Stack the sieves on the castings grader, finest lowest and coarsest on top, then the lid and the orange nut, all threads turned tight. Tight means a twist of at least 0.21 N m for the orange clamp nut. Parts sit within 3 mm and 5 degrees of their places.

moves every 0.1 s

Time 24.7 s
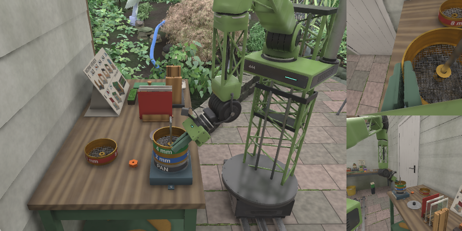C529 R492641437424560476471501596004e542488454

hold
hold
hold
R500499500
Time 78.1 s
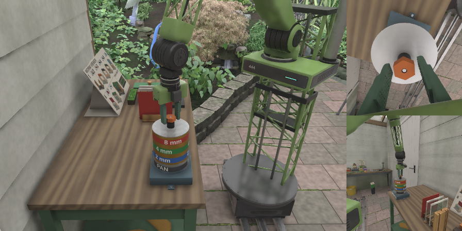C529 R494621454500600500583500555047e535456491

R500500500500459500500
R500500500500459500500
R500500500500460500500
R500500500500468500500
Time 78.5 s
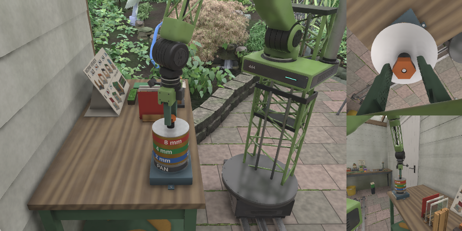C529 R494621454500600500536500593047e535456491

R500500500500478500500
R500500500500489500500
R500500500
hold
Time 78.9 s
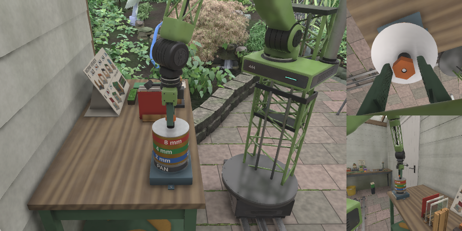C529 R494621454500600500508500600047e535456491

R500500500500500500460
R500500500500500500460
R500500500500500500460
R500500500500500500464
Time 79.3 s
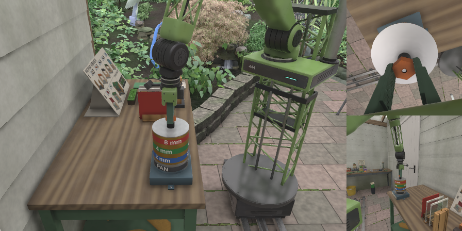C529 R494621454500600500508500600033e535456491

hold
hold
R500500500500502500500
R500500500500508500500
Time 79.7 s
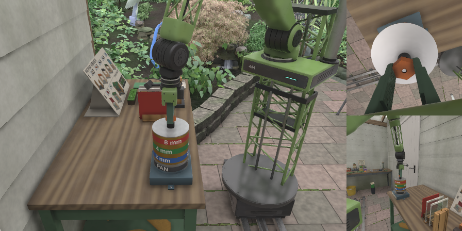C529 R494621454500600500510500600032e535456491

R500500500500516500500
R500500500500527500500
R500500500500537500500
R500500500500541500500
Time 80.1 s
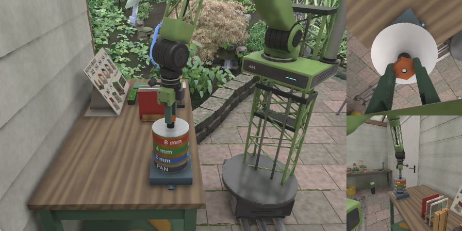C529 R494621454500600500546500589032e535456491

R500500500500541500500
R500500500500541500500
R500500500500541500500
R500500500500541500500
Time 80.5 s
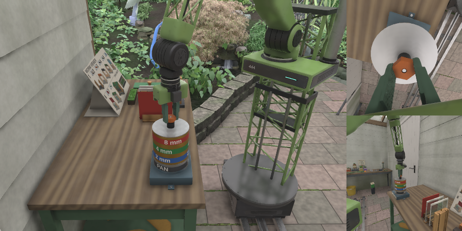C529 R494621454500600500589500546032e535456491

R500500500500541500500
R500500500500541500500
R500500500500541500500
R500500500500541500500
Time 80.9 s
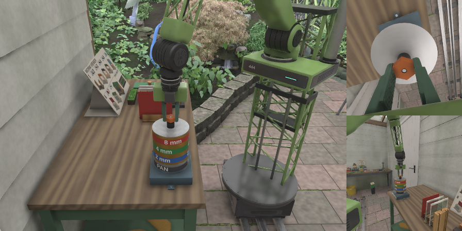C529 R494621454500600500599500486032e535456490

R500500500500541500500
R500500500500541500500
R500500500500541500500
R500500500500542500500
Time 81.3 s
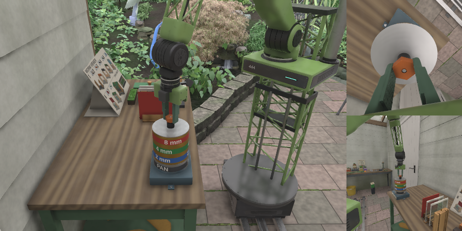C529 R494621454500600500572500431032e535456490

R500500500500542500500
R500500500500541500500
R500500500500541500500
R500500500500541500500
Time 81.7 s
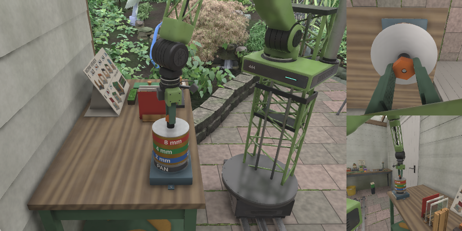C529 R494621454500600500526500403032e535456490

R500500500500541500500
R500500500500541500500
R500500500500541500500
R500500500500541501500
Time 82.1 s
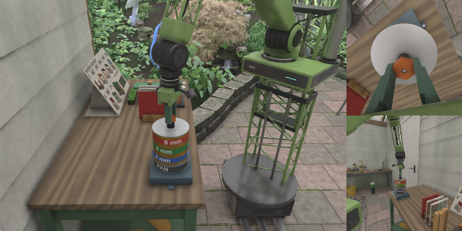C529 R494621454500600500458500409032e535456490

R500501500500541501500
R500501500500541500500
R500501500500541500500
R500501500500541500500
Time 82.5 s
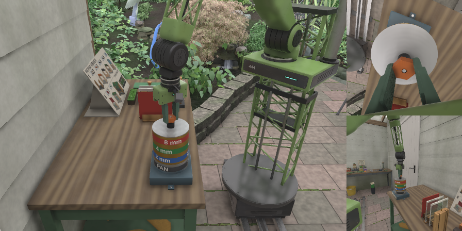C529 R494622454500600500413500450032e535456491

R500501500500541500500
R500501500500542500500
R500501500500542500500
R500501500500541500500
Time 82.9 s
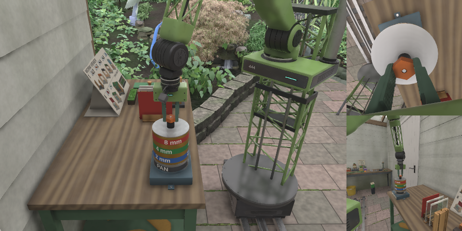C529 R494622454500600500401500511032e535456491

R500501500500539500500
R500501500500532500500
R500501500500522500500
R500501500500511500500
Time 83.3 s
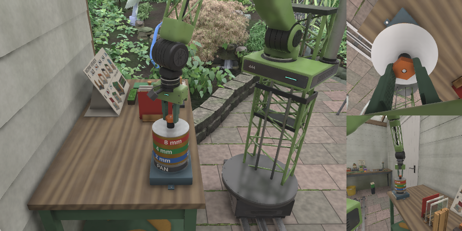C529 R494622454500600500416500555032e535456491

hold
hold
R500501500500500500515
hold
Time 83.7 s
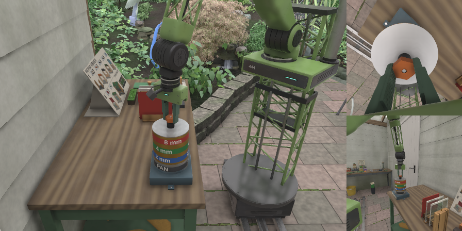C529 R494622454500600500418500557032e535456491

hold
hold
R500499500500498500500
R500499500500492500500
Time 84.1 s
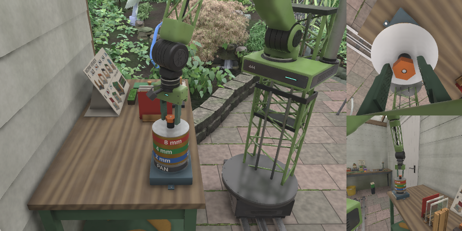C529 R494622454500600500418500557047e535456490

R500500500500484500500
R500500500500473500500
R500500500500464500500
R500500500500461500500
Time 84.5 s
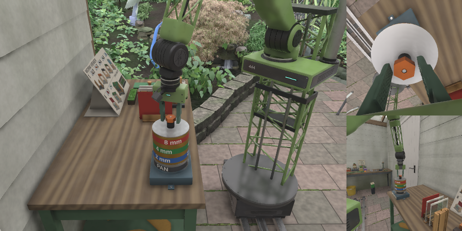C529 R494622454500600500402500522047e535456491

R500500500500461500500
R500500500500460500500
R500500500500460500500
R500500500500460500500
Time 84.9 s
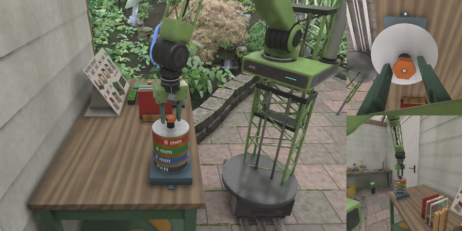C529 R494622454500600500404500470047e535456490

R500500500500460500500
R500500500500460500500
R500500500500460500500
R500500500500460500500
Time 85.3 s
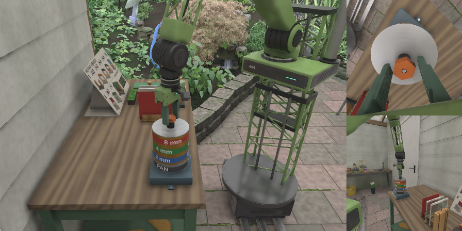C529 R494622454500600500444500417047e535456490

R500500500500460500500
R500500500500461500500
R500500500500461500500
R500500500500460500500
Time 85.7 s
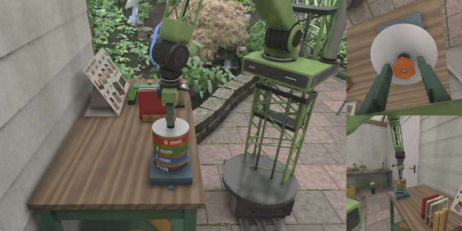C529 R494622454500600500493500400047e535456490

R500500500500460500500
R500500500500460500500
R500500500500460500500
R500500500500460500500
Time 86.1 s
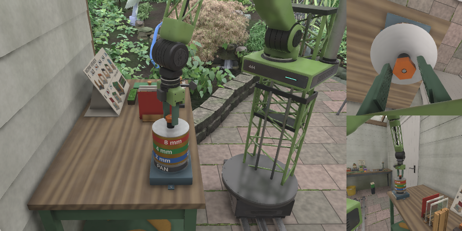C529 R494622454500600500557500418047e535456490

R500500500500460500500
R500500500500460500500
R500500500500460500500
R500500500500461500500
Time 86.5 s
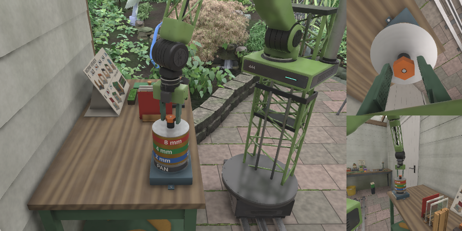C529 R494622454500600500594500465047e535456491

R500500500500461500500
R500500500500460500500
R500500500500461500500
R500500500500469500500
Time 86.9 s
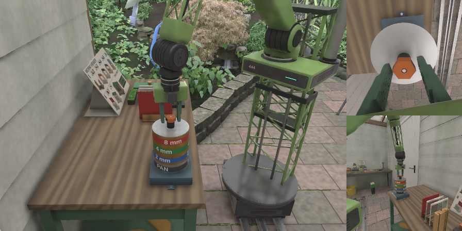C529 R494622454500600500597500523047e535456491

R500500500500479500500
R500500500500489500500
hold
hold
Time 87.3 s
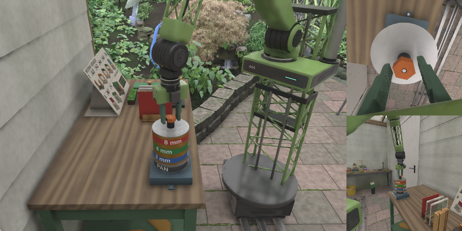C529 R494622454500600500591500542047e535456491

R500500500500500500460
R500500500500500500460
R500500500500500500460
R500500500500500500465
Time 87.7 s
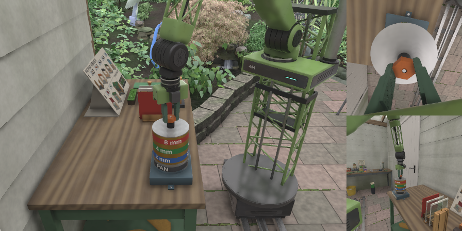C529 R494622454500600500591500542033e535456491

hold
hold
R500500500500501500500
R500500500500508500500
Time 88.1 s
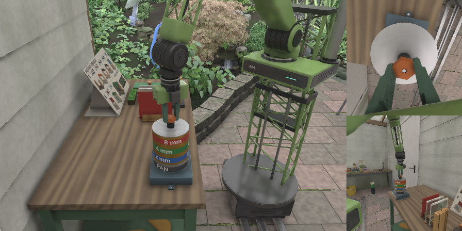C529 R494622454500600500591500542032e535456490

R500500500500516500500
R500500500500527500500
R500500500500537500500
R500500500500541500500
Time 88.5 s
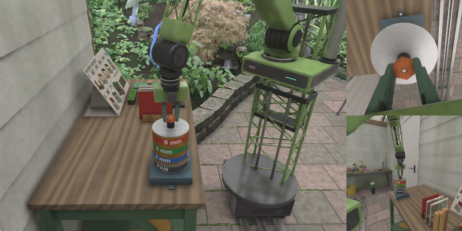C529 R494622454500600500600500505032e535456490

R500500500500541500500
R500500500500541500500
R500500500500541500500
R500500500500541500500
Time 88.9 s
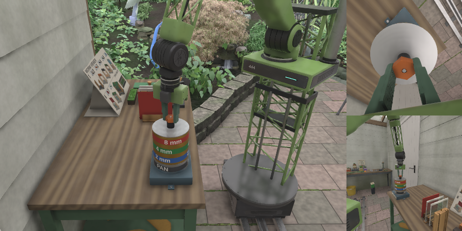C529 R494622454500600500584500446032e535456491

R500500500500541500500
R500500500500541500500
R500500500500541500500
R500500500500541500500
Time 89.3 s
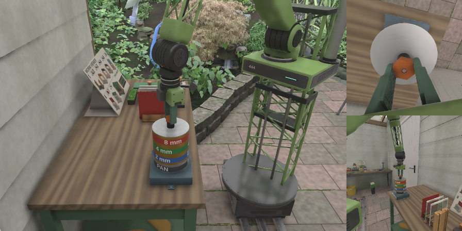C529 R494622454500600500544500410032e535456490

R500500500500542500500
R500500500500542500500
R500500500500541500500
R500500500500541500500
